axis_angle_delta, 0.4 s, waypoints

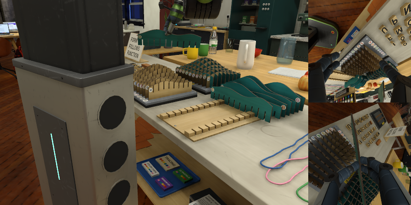R 548 256 279, 24 62 -75, 72 40 57, 0, tips 0 -7 144, 12 7 146, -12 7 146. L 338 485 209, 30 -31 -90, 93 31 20, 94, tips 0 56 146, 12 -55 147, -12 -55 146. Base. Camera -376 -434 381, 72 60 -36, 64 -77 -1

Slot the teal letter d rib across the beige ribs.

right position: -6.4 1.5 -1.0; rotation: -0.10 0.57 -0.81 35.0; thumb: 0.0 2.2 -1.2; index: 0.0 -2.2 -1.2; middle: 0.0 -2.1 -1.1
left gripper: 9.5; thumb: 0.0 0.0 0.0; index: 0.0 0.0 0.0; middle: 0.0 0.0 0.0
base: 0.0 0.0 0.0
